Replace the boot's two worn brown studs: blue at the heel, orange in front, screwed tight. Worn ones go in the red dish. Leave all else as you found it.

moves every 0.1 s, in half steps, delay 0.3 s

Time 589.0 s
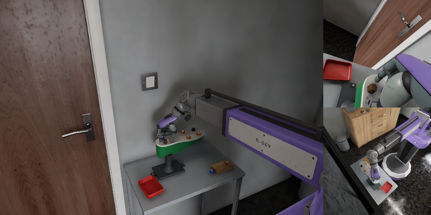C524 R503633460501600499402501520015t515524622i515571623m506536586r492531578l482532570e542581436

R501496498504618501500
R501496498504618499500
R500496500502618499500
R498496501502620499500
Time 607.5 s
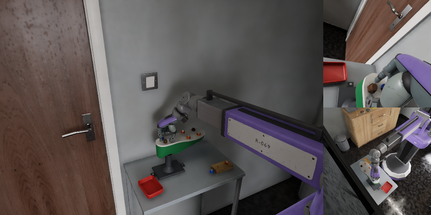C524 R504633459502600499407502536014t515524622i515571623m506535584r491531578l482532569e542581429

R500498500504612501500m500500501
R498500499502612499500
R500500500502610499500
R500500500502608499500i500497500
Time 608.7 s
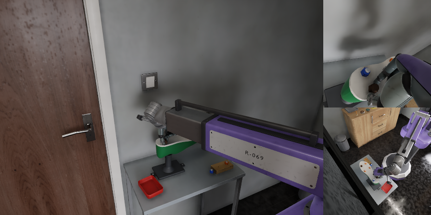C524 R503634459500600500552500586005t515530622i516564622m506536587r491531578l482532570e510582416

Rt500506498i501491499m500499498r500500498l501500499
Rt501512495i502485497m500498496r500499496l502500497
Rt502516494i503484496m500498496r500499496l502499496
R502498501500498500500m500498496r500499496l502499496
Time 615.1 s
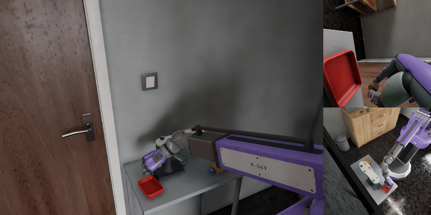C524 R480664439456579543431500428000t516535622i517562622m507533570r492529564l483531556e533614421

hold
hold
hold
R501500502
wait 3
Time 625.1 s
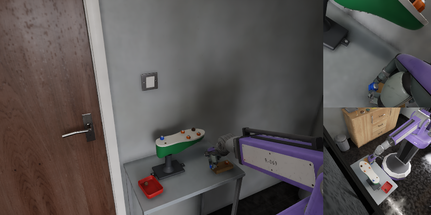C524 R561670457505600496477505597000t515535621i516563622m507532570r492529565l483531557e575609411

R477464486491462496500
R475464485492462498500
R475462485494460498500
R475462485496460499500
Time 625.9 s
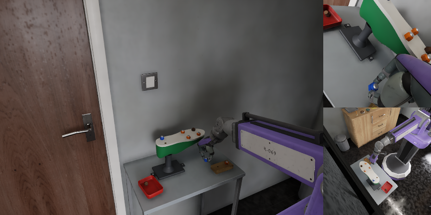C524 R551655452515599492431516571000t515535621i516563622m507532570r492529565l483531557e573595415

R473464493501460504500
R473466493503462503500
R473466493503462503500
R472466495503460503500
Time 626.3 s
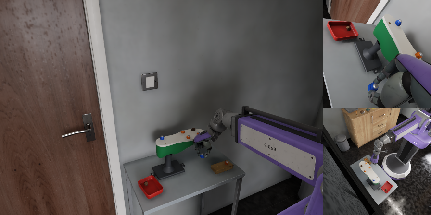C524 R545647450514599497414514549000t516535621i516563622m507532570r492529564l483531557e571589417

R472468497501460504500
R469472498501462504500
R469474500501462502500
R467474501503462503500
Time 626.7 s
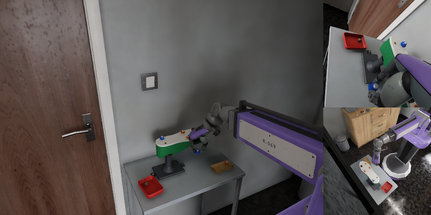C524 R539641449513599503403512523000t516535621i516563622m507532570r492529564l483531557e569585421

R466476503501460502500
R465480505499460502500
R465482507499460502500
R463482509499460502500
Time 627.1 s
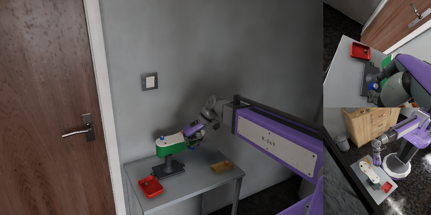C524 R532636450510599508401510497000t516535621i516563622m507532570r492529564l483531557e564581427

R462484511498462501500
R461486513498462499500
R459488514496460499500
R457488513494460500500
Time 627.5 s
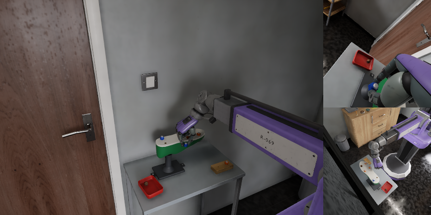C524 R525633452506599510405509469000t516535621i516563622m507532570r492529564l483531557e556579435

R456490517494462500500
R454490517494462500500
R456490517492462498500
R454490517492462498500
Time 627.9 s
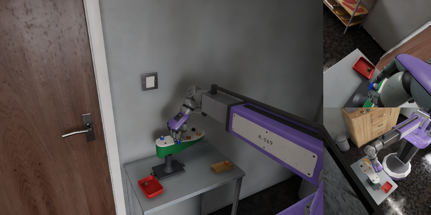C524 R516630455504600508417508444000t516535621i516563622m507532570r492529564l483531557e545577446

R454494519492464500500
R465508514492470500500
R477522508494480498500
R491518504498490499500
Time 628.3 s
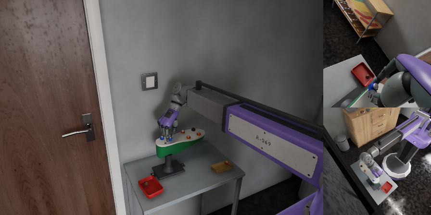C524 R506629458503600504435505424000t516535621i516563622m507532570r492529564l483531557e531577458

hold
hold
hold
hold
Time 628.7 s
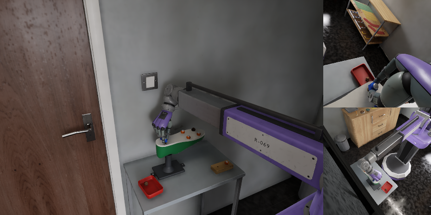C524 R503632460504600502443504418000t516535621i516563622m507532570r492529564l483531557e526580462

R502502499
R502506499
R502508499
R502506501
hold
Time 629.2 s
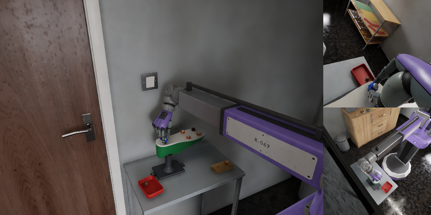C524 R503633460504600502443504418000t516535621i516563622m507532570r492529564l483531557e526581461

hold
hold
hold
hold
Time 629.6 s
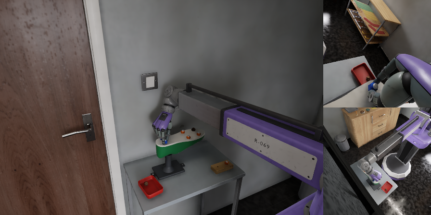C524 R503634460504600502443504418000t516534621i516563622m507532570r492529564l483531557e526582462

hold
R503496497
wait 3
R502498499t503512496
R502500499
hold
R502502499
hold
hold
R503500497499508504500t502514495i501487497l500500501
R505500495498522508500t503516494i502485496
R505502495498556508500
R505502497499592504500
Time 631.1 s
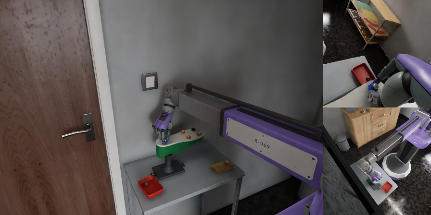C524 R503634460503600502442504418000t516534622i516562622m507532570r492529564l483531557e527582461

R503500497499612502500l501500500
R503500497499618502500
R503502497502618501500
R501502496502618501500
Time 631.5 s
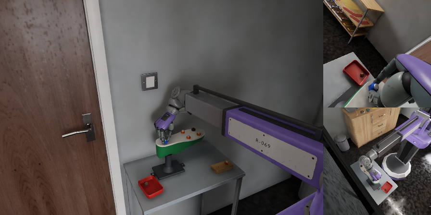C524 R503634460501600500413501451000t515534621i516562622m507532570r492529564l483531557e538582451

R501500496502618501500
R501500496502618501500
R501500496504618501500
R499500496504618501500
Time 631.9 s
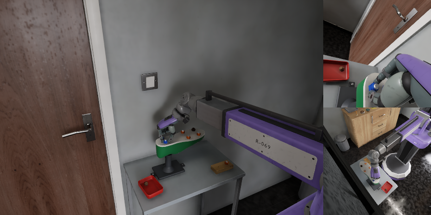C524 R503635460501600499405501530000t515535621i516562622m507532570r492529564l483531556e542582431

R499500498504616501500
R498500499502616499500
R498500499502618499500
R498500499502618499500
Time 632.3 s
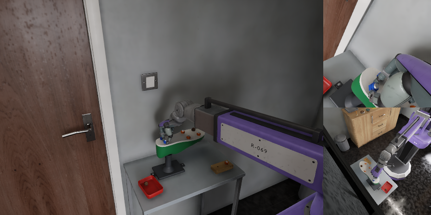C524 R504635459500600499456501590000t515535621i516563622m507532570r492529564l483531556e532582415

R499500502502618499500
R499500502501618498500
R499500502501618498500
R501500502499618498500
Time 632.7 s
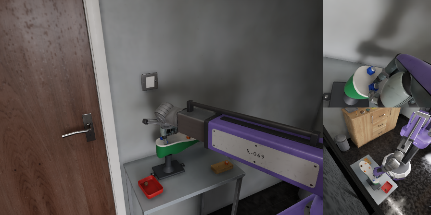C524 R503635459499600499534501594000t515535621i516563622m507532570r492529564l483531556e513582415

R501500502499618498500
R501500502499612498500t503512496i501488497r500500499
R501498502499576498500t501504499i500496499
R503496503t500499500i500501500r499500500l499500500
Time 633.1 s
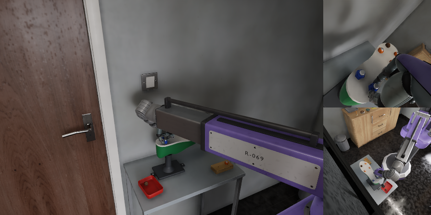C524 R503635459499600500591501540000t515535621i516562622m507532570r492529564l483531556e496582429

R504494501498508499500r499500500l499500500
Ri500501500r500501500l501500500
Rt501500499i500501500r501500500l501500500
Rt501498499i500503500
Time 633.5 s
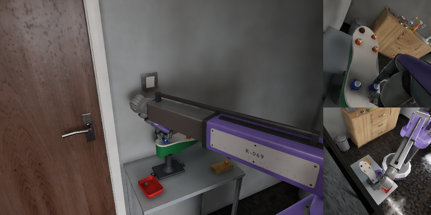C524 R503634459500600500600500498000t514533622i516564622m507532570r492529564l482531556e493582438

R502498499t501493500i500506501m500500504r500500503l500500502
Rt501492500i500507500m500501507r500499506l500500508
R502498499500476500500i499504500m500500509r499501509l500500510
R502496499499432502500t500498500m500503510l500501510
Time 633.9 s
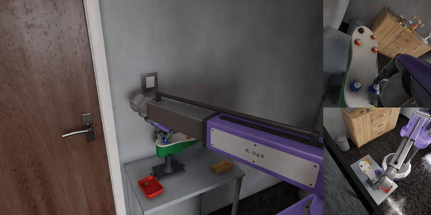C524 R503634459500600499600500497003t515531621i516566622m507532570r492529564l483531556e493582438

R502494499500396500500r499502505
R505492497502384501500m499503505r500501503l500501502
R504494499502382501500m499501503r500501503l500501502
R502494499502382501500m500501503l500501502
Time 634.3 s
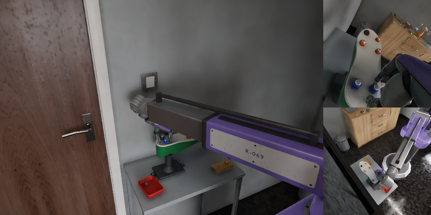C524 R503634459500600499597501526013t515524621i515571623m507534581r491530574l482531566e496582429

R502494499501382502500l500500503
R503494497501382502500l500500502
R504494499501382502500
R504496499501382502500
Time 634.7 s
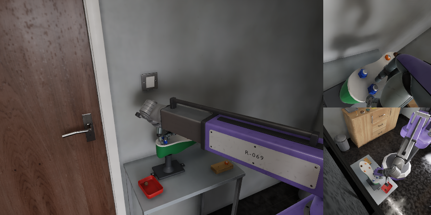C524 R503633459501600499547501588014t515524621i515571623m506535586r491531578l482532569e513581415

R504496499501382504500
R504496501501382504500
R505496503501380504500
R503496503501382504500
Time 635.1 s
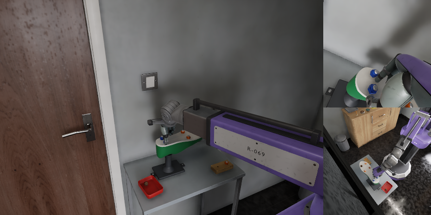C524 R503633459502600499468502595014t515524621i515571623m507536586r491531578l482532570e532580416

R502496501499382504500
R502498501499382504500
R502498501498380501500
R502500501498382501500
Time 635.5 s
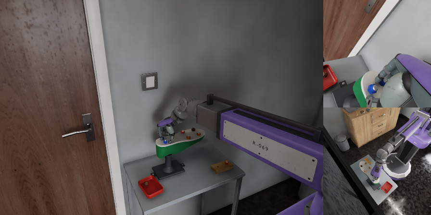C524 R503633459502600501409501541014t515524621i515571623m507536586r491531578l482532570e542581431

R502500501498382501500
R504502501496382501500
R504502501496398499500t499502500
R502502501498426499500t499504500i500499500
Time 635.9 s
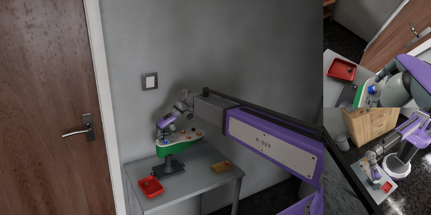C524 R503633459500600502408501461014t515524621i515571623m507536586r491531578l482532570e537581452

R500500500498456499500
Rt500503500i500498500
Rt500503500
Rt500503500i500498500
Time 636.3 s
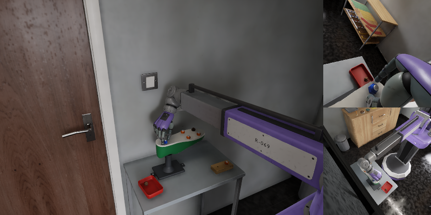C524 R503634459499600501448501414011t515527621i515571623m507536586r491531578l482532570e526582463

Rt500503500
Rt500503500i500498500
Rt500503500i500498500
Rt500503500i500498500
R502498499500502500500t500498500i500498500
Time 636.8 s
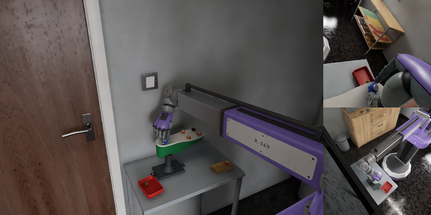C524 R503634459500600500452500412006t515531622i515568623m507536586r491531578l482532570e525582463

R502498499500516500500i500497500
R503498497500534500500i500497500
R505498497500566500500i501496499
R504498499502594501500i501495499
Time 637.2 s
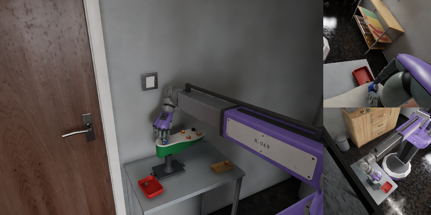C524 R503634460500600500449500414005t515531622i515565623m507536586r491531578l482532570e526582463

R502498499502614501500t500501500i500499500
R502498499501618502500t501507498i500494499m500500499r500500498l501500499
R502498499501620502500t502513496i502488497m500498496r500499496l501499496
R502498499502618501500t502516495i502484496l502499496
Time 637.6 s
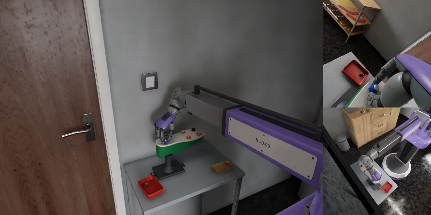C524 R503634459501600500410501456005t515530622i516563622m507536586r491531578l482532570e537582452

R502496499502616501500m500498496r500499496l502499496
R502496499504618501500i503483495m500498496r500499496l501500496
R504496499504616501500m500499496r500499496l501499496
R502496499504614499500m500499496r500499496l501499496
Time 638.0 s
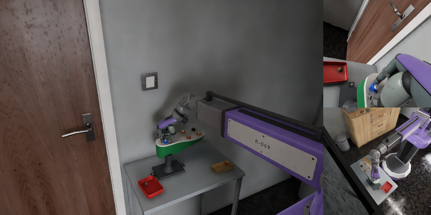C524 R503634459501600499407502536000t515533621i516562622m507534582r492530575l483531566e542582431

R502498499502614499500m500499496r500499496l501500496
R502496499502616499500i501483495m500499496r500499496
R502496499502618499500m500499496r500499496l500500498
R502496501502618499500m500500496r500499496l500500498
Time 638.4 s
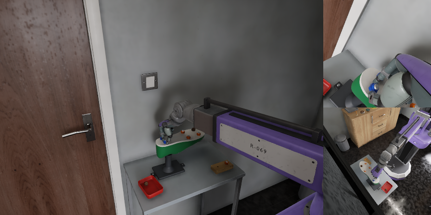C524 R503634459500600498460502592000t515533621i517562622m507532577r492529570l484530560e533582416

R502496501503618497500
R502496499501618496500
R502496499501620498500t500514495m500500497r500501497
R502496499499618498500
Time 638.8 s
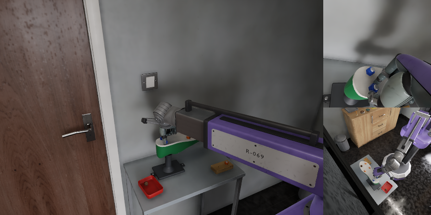C524 R503634459499600499539501592000t516533622i516562622m507532573r492528566l484530557e514582415

R502496499499618498500
R502496499499614498500t500512495i502486496
R502494499499582498500t500505499i501494499r500500499
R502492499497540497500t501500500i500501500m500500501r500500501
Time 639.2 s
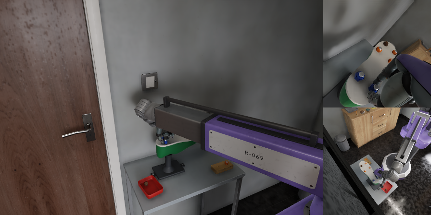C524 R503634459499600500594501534000t516533622i516561622m507532570r492528565l484531556e497582428

R502492499498512499500t501500500
Rt501500500i500501500
Rt500500499r500500499
Rt500498499i499502500
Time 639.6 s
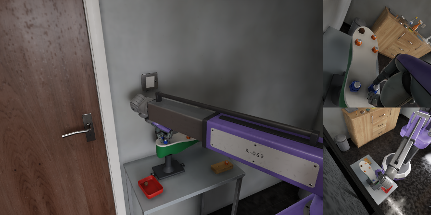C524 R503634459500600500600500498002t516530622i516563622m507532570r492528566l484531557e493582438

Rt500494499i499506500m500501503r500500502l500500502
Rt499494500i499508500r500500503l499500508
Ri500505500m500502510r499502506l499500507
R502498499500498500500m500501506r499502506l500500507
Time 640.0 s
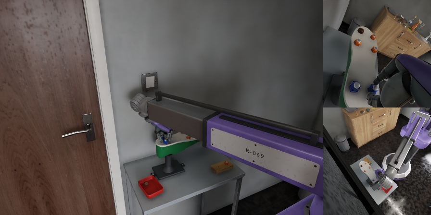C524 R503634459500600500600500497006t516528621i515565623m507532571r492528566l484531557e493582438

R502498499500468500500i500501500m500500507r499502506l500502507
R502496499500428500500m499501506r500501503
R502494499500400500500r500501503l500502504
R502492499500390500500
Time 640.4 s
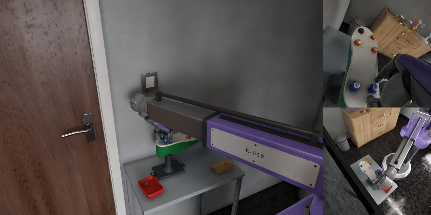C524 R503634460500600500600500504013t515524621i515570623m507534580r491530574l483531566e493582436

R504494499502388501500m500501502r500500501
R505494497502388501500m500502502l500500502
R503496497502388501500
R502496499501388502500m500501501
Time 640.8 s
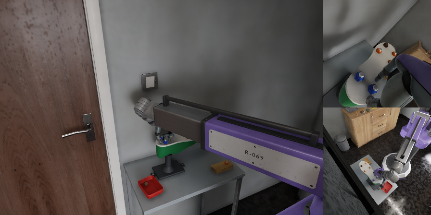C524 R503633460500600499572501570014t515524622i515571623m506535585r492531578l482532569e503581421

R504496499501388502500
R504496499501390502500
R504498499501388502500
R504498501501390504500
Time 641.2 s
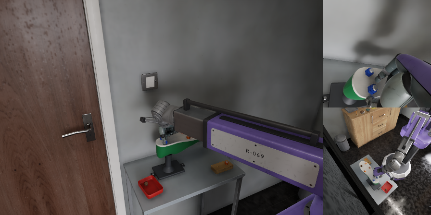C524 R503633459502600499503501600015t515524622i515571623m506536587r492531578l482532571e522580413

R504496501501390504500
R504498501499390504500
R504498501499386502500
R503500503499388504500
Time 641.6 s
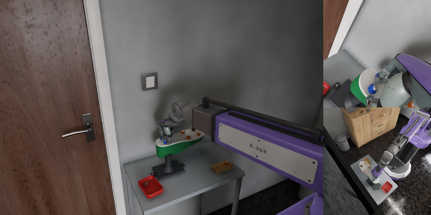C524 R503633459502600500433501574015t515524622i515571623m506536587r492531578l482532571e537581420

R503500503499388504500
R502502501498390501500i500498500
R502500501498408501500t500503501i500495500
R502502501498432501500t500504500i500493499
